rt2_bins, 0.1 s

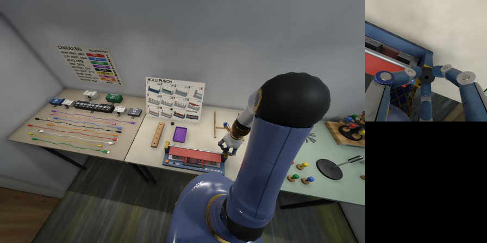R 378 -21 121, -1 4 -100, -8 -100 -3, 21, tips 0 -17 146, 16 10 146, -17 10 146. Base. Camera 14 164 790, 61 11 -79, 18 -98 0

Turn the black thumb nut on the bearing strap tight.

0 128 128 128 128 128 86 245 128 128 128 128 128 128 128 128 128 128 128 128
